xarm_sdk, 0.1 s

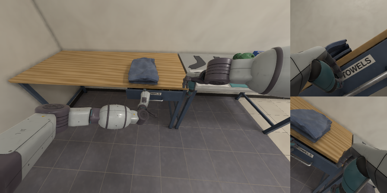R 715 -214 927, 10 0 -100, 100 2 10, 56, tips 21 20 153, 30 96 154, 6 96 155. L 837 47 743, 82 2 -57, -57 -1 -82, 4, tips 21 -46 154, 30 -70 155, 6 -70 155. Base. Head 5 45. Camera 234 7 1329, 70 6 -71, 9 -100 0
right.set_servo_cartesian([714.8, -214.3, 926.7, 174.5, -0.1, 91.2])
right.set_gripper_position(399)
right.move_thumb(21.4, 19.7, 153.1)
right.move_index(30.0, 95.9, 154.2)
right.move_middle(5.8, 96.0, 154.8)
left.set_servo_cartesian([837.1, 47.3, 743.3, -125.0, 0.1, -88.6])
left.set_gripper_position(29)
left.move_thumb(21.4, -45.6, 153.6)
left.move_index(29.7, -70.1, 154.6)
left.move_middle(6.0, -70.2, 154.6)
base.move(0.0, 0.0, 0.0)
head.move(5.0, 45.0)

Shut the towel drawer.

right.set_servo_cartesian([715.2, -214.1, 926.4, 174.6, -0.1, 91.2])
right.set_gripper_position(400)
right.move_thumb(21.4, 19.8, 153.1)
left.set_servo_cartesian([843.1, 46.8, 739.3, -125.3, 0.1, -88.7])
left.set_gripper_position(34)
left.move_thumb(20.8, -45.9, 152.8)
left.move_index(29.7, -70.1, 154.0)
left.move_middle(5.9, -71.5, 155.1)
base.move(0.1, -0.1, 0.0)
